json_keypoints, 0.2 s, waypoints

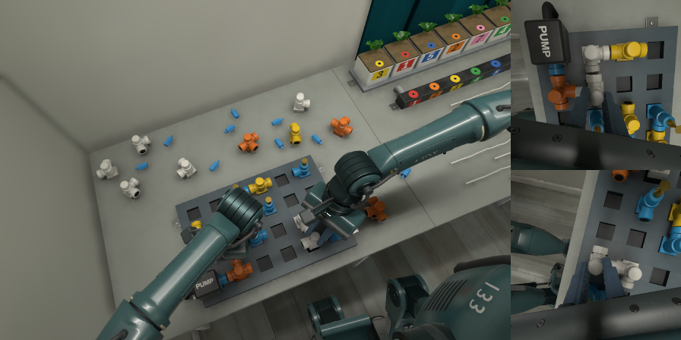R 303 171 89, -20 31 -93, 83 56 1, 20. L 337 359 86, 4 22 -98, 99 -16 0, 20. Base. Camera 147 300 798, 44 -5 -90, -24 -97 -6
{"right": {"points": [327.6, 133.0, 200.4, 286.8, 159.5, 88.9, 320.0, 181.7, 89.2]}, "left": {"points": [332.7, 332.9, 203.4, 357.1, 355.5, 86.4, 317.7, 362.0, 86.3]}, "base": [0.0, 0.0, 0.000]}

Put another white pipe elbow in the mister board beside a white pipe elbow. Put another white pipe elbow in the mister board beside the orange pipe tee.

{"right": {"points": [327.5, 133.9, 192.4, 287.9, 161.2, 80.9, 318.9, 181.9, 81.2]}, "left": {"points": [331.8, 331.9, 196.4, 354.9, 354.7, 79.4, 317.8, 360.8, 79.3]}, "base": [-0.2, 0.2, 0.000]}
